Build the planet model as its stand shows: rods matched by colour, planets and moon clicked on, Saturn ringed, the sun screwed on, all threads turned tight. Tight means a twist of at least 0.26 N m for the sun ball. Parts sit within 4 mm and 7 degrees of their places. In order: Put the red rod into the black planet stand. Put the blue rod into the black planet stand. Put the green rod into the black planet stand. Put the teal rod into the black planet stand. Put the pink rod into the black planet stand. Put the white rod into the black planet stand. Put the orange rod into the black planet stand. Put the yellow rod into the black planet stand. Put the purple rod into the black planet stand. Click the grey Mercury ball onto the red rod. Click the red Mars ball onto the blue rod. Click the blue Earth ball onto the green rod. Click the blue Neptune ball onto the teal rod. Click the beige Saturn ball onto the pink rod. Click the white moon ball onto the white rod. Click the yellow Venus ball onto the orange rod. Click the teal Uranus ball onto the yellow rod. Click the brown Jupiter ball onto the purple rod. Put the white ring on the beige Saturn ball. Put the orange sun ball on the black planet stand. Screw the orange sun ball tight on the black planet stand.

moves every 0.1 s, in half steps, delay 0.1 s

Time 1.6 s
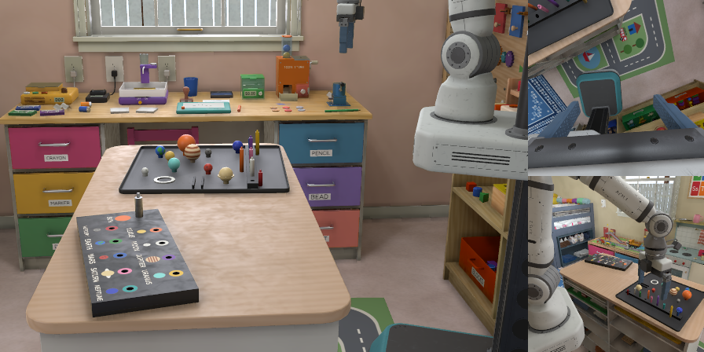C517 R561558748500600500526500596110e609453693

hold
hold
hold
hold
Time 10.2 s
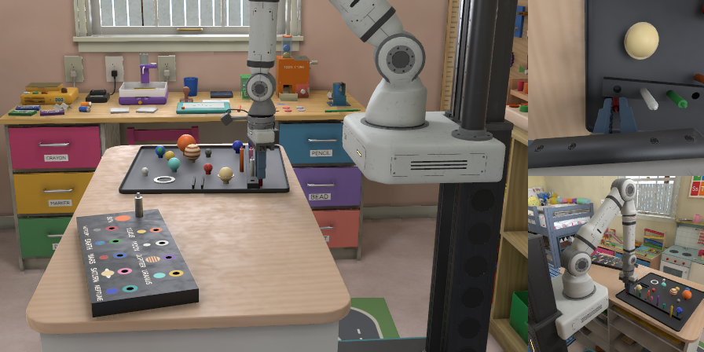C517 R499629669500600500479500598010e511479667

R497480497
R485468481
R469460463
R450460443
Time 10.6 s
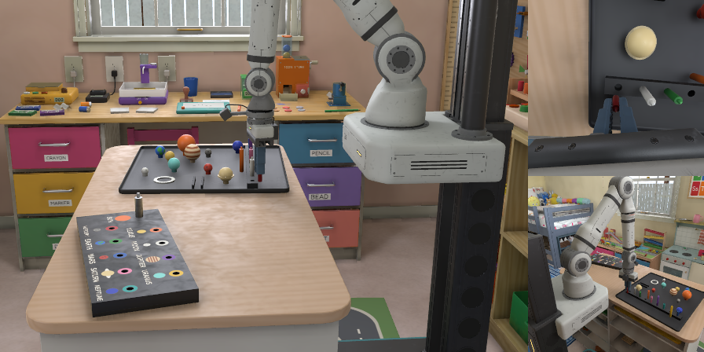C517 R496623665500600500479500598010e516474663

R440466429
R434472420498500501500
R431476419
R431480419
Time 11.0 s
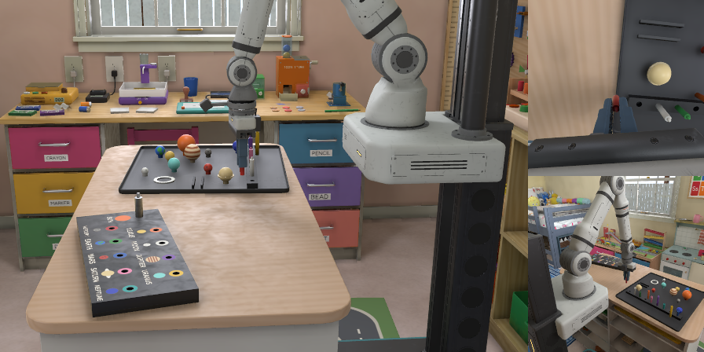C517 R484616651500600500479500598010e519473653

R431482419
R431484419
R431484419
R431484419
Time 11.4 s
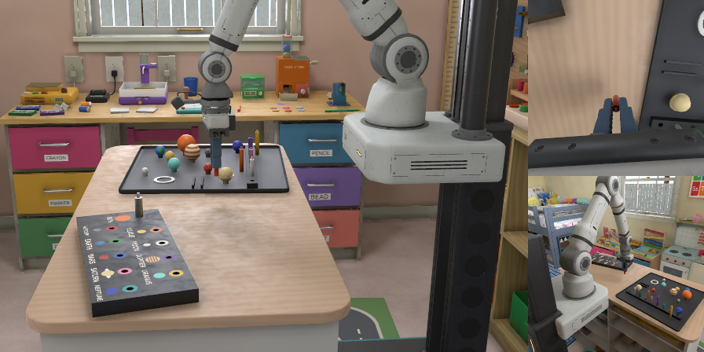C517 R469612634500600500479500598010e516476643

R431484419
R429484419
R431482419
R431484419
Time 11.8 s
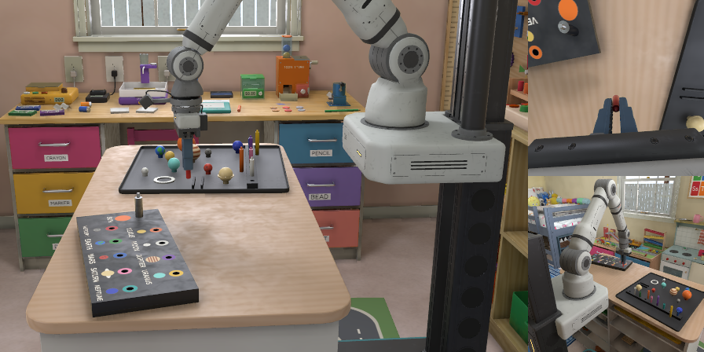C517 R454608617500600500479500598010e512482635

R431484419
R431488419
R431492419
R431502419
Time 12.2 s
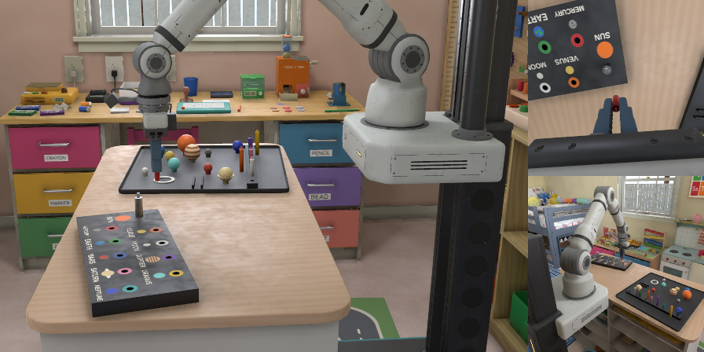C517 R437604597500600500479500598010e506492627

R432516421
R440536431
R453552446
R470558466
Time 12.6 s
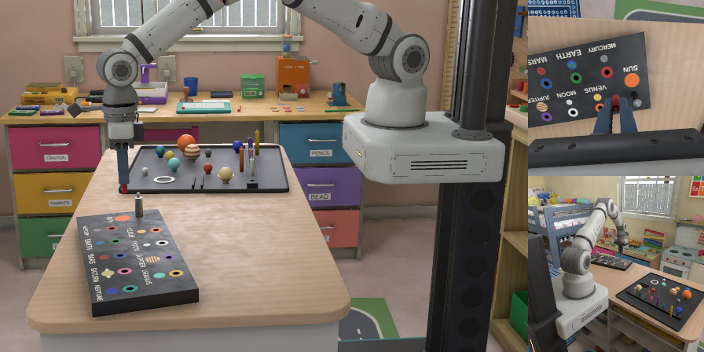C517 R426609584500600500479500598010e499510619

R485556481
R494542493
R498528499
R500514500
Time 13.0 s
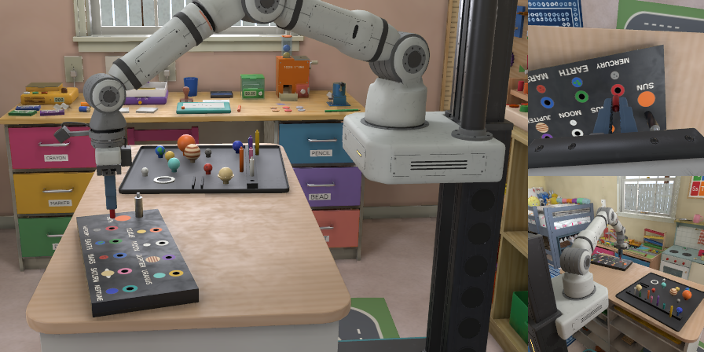C517 R422620580500600500479500598010e496518616

hold
hold
hold
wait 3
R497506503
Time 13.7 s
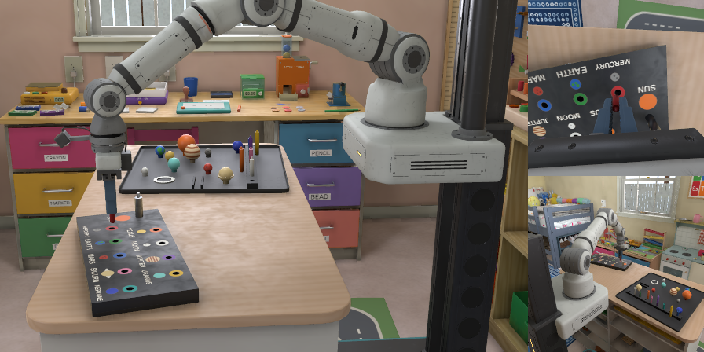C517 R422620580500600499479500598010e496518616

R495510505
R495514505
R499514502
hold
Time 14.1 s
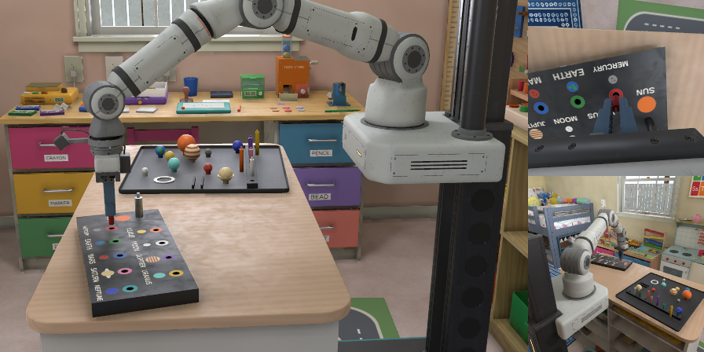C517 R422623581500600499479500598010e495520617

hold
R500504500
R500508500
R500510500
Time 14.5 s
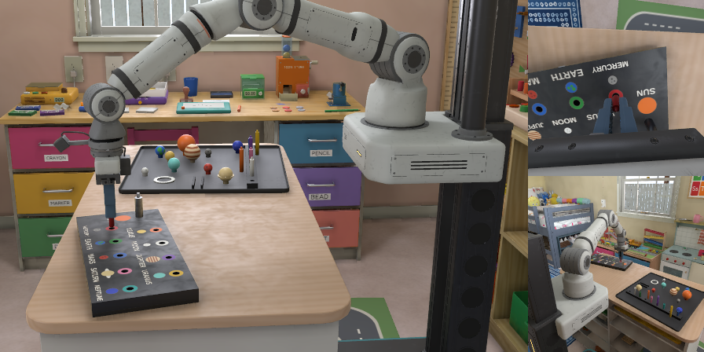C517 R422623581500600500479500598010e495521617

R500510500
R500514500
R500518500
R502522499
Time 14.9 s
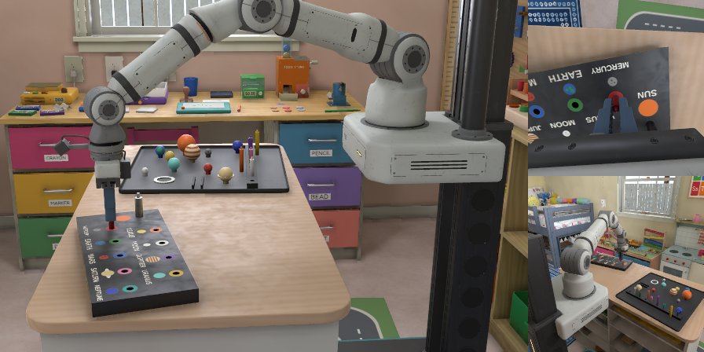C517 R421625581500600499479501598010e495522616

R502524499
R502526499
R500528500
hold
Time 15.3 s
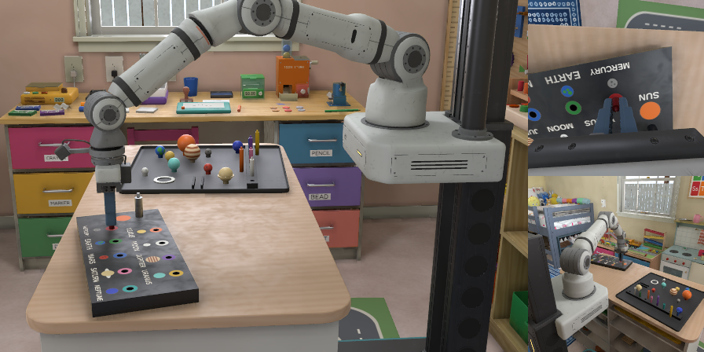C517 R421628581499600499479500598010e494524616

hold
hold
R502506499500502500514
R502502499
hold
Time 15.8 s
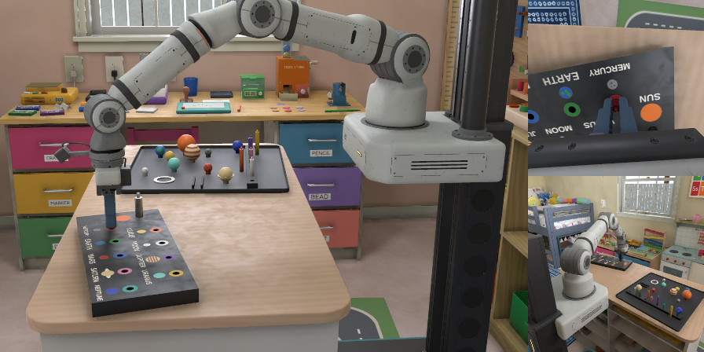C517 R422628581500600499480500598013e494524616

hold
hold
R500498500
R500490500
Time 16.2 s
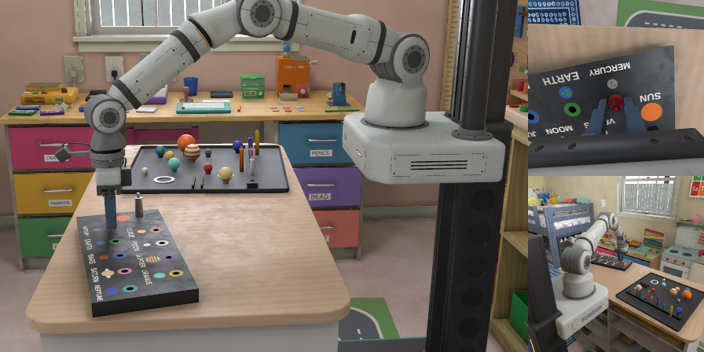C517 R422628581500600499480500598024e494524616

R501476502
R504456509
R508442521
R518438545500502500500
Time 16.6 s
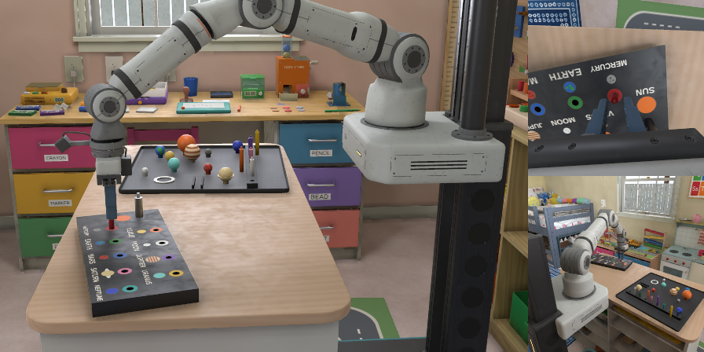C517 R422619583499600499480500598024e496516618

R528448569500504500503
R536464590
R538480598501504498500
R542492603501504498500
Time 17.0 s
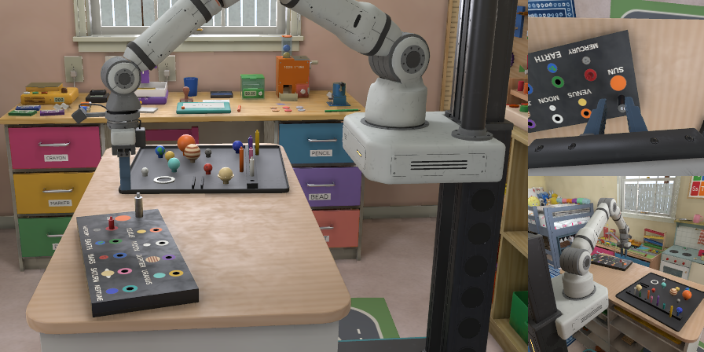C517 R430611600500600499483500598027e501500627

R542498603500504500500
R542502603500506500500
R542504603
R542506603502504499500
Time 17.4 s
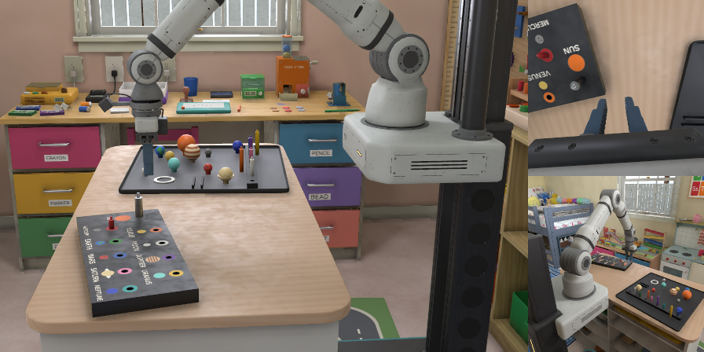C517 R438611622500600499486501599027e504489639

R542506605502504499500
R542506605502506499500
R542506603
R542506603500504500500
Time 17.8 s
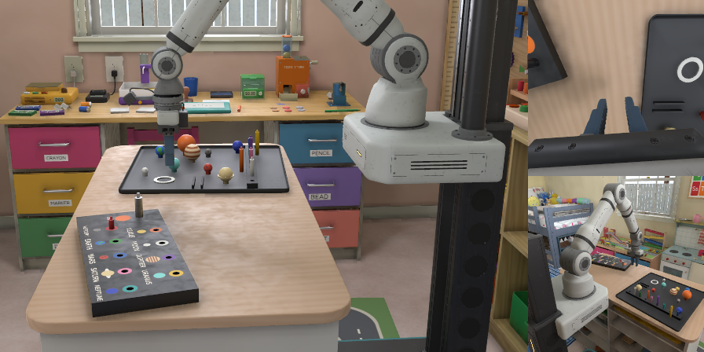C517 R449612647499600500489500599027e508483651

R542506603500504500500
R542504603500506500500
R542504603
R542504603502504499500
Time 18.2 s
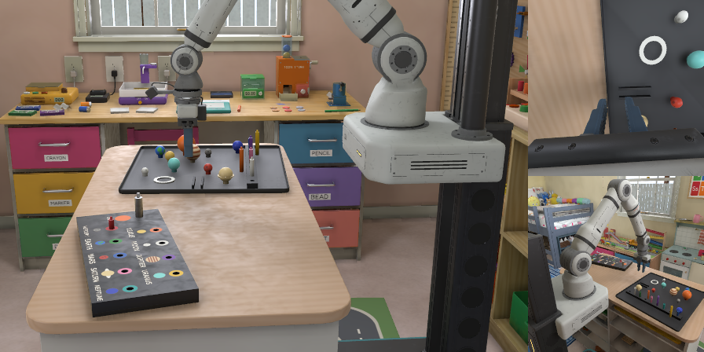C517 R458612669499600499493501600027e511479663

R542506603502504499500
R542506603502506499500
R542506603
R542506603500504500500
